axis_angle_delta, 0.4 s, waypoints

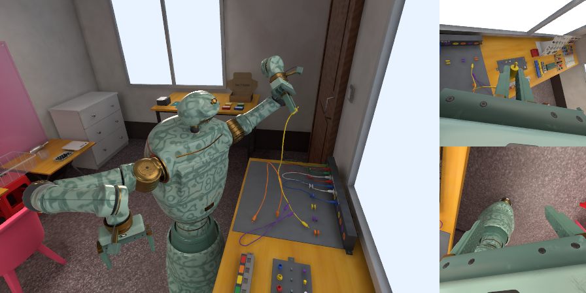R 297 -427 259, 0 1 -100, -36 -93 -1, 110. L 406 250 526, 70 -32 -64, 1 -89 46, 12. Base. Camera 825 -555 860, -63 61 -48, 71 70 -5

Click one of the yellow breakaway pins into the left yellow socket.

right position: 0.0 0.0 0.0
left position: -1.1 3.0 13.9; rotation: -0.69 -0.59 0.42 26.9; gripper: 0.0
base: 0.0 0.0 0.0
